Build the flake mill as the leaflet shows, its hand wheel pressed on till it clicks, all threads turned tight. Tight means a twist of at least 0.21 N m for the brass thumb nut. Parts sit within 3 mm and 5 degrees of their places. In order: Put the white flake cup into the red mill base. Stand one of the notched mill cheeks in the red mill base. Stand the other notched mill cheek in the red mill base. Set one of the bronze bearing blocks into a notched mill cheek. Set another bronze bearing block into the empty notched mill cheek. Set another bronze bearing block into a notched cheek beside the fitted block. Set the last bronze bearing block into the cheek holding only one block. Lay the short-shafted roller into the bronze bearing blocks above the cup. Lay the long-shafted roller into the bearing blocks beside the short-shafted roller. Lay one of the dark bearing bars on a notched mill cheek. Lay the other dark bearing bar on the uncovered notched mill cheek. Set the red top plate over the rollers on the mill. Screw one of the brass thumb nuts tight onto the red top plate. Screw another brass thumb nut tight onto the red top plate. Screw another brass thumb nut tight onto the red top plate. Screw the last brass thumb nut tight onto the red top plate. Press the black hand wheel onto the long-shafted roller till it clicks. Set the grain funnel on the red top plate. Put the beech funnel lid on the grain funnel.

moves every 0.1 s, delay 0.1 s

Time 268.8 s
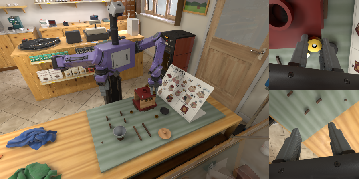C537 R455625414500600500489500401054e382593450 L536666462500600500600500506026e551584541

L500502500500577500500
L500502500500577500500e516525503
L500502500500578500500
L500502500500578500500e513526501
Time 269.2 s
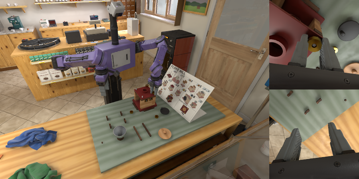C537 R455625414500600500490500401054e382593450 L536666462500600500569500428026e557591542

L501502500500577500500
L501502500500577500500e511527501
L501502500500577500500
L501502500500577500500e508525501
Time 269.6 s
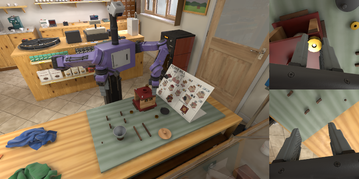C537 R455625414500600500489500401054e382593450 L536666462500600500489500401025e560599542

L501502500500577500500
L501502500500577500500e505524500
L500502500500578500500
L500502499500578500500e503526500
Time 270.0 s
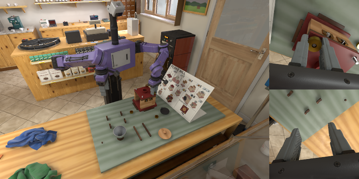C537 R455625414500600500489500401054e382593450 L536666463499600500417499444025e563606542

L500502499500578500500
L500502499500577500500e501526499
L500502499500577500500
L500502499500573500500e499524499
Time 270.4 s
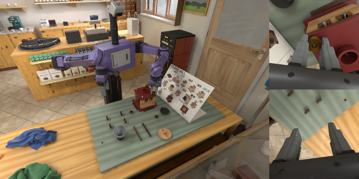C537 R455625414500600500489500401054e382593450 L536666463500600500404500527025e563613542

L500502499500553500500
L499502499500526500510
L499502499500488500509
L499501500500457500500
